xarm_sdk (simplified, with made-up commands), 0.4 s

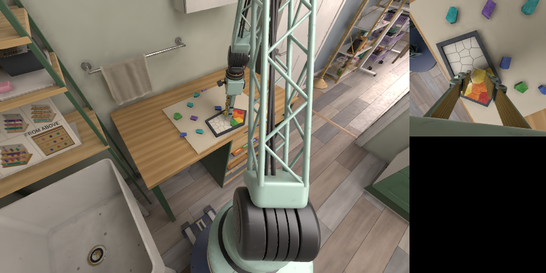R 573 -421 79, 2 0 -100, 82 -58 1, 45. Base. Camera 40 164 785, 51 -38 -77, -60 -80 0
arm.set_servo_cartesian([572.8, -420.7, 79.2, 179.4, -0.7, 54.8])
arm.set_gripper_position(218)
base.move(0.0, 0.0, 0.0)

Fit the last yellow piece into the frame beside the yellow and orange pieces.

arm.set_servo_cartesian([565.4, -423.4, 70.9, 180.0, 0.2, 55.3])
arm.set_gripper_position(152)
